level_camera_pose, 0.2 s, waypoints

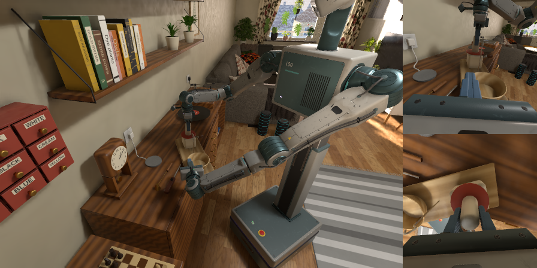R -89 649 1066, 1 100 0, -15 0 99, 35. L -66 671 760, -17 11 98, 98 0 17, 0. Camera 817, 0 55 84, 100 1 0
R478662517501600500485500599035 L483668440483511598598500517000

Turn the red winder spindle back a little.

R474662522500600500485500599000 L483668440483511598599500517000
